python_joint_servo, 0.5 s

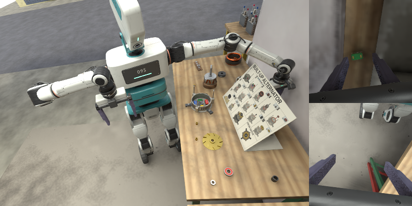R joints 119 46 -88 121 -61 99 -103, 332 -168 277, 0 0 -100, 0 100 0, 128. L joints 105 80 -124 54 -76 76 -30, 370 699 51, 0 0 -100, -3 -100 0, 62. Torso joints 395. Base. Camera 907 -51 887, -70 7 -71, 26 95 -16
right.servo_j([2.077, 0.809, -1.540, 2.110, -1.063, 1.722, -1.795])
right.gripper.move(0.128)
left.servo_j([1.834, 1.393, -2.169, 0.942, -1.328, 1.326, -0.529])
left.gripper.move(0.062)
torso.move(0.395)
base.move(0.000, 0.000, 0.000)

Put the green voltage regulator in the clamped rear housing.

right.servo_j([2.077, 0.809, -1.540, 2.111, -1.063, 1.721, -1.794])
left.servo_j([1.728, 1.356, -2.180, 0.903, -1.257, 1.241, -0.534])
